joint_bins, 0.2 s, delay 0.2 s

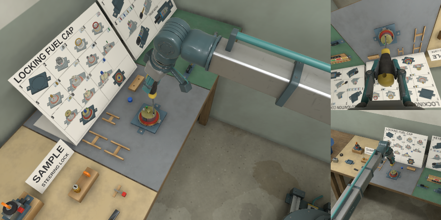R joints 27 94 146 146 -4 -75 13, 776 -386 203, 25 -21 -95, 64 77 0, 32. Torso joints 703. Base. Camera 748 157 828, -2 -58 -81, -100 2 1

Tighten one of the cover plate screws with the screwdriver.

125 128 136 136 118 108 196 52 128 128 128 128
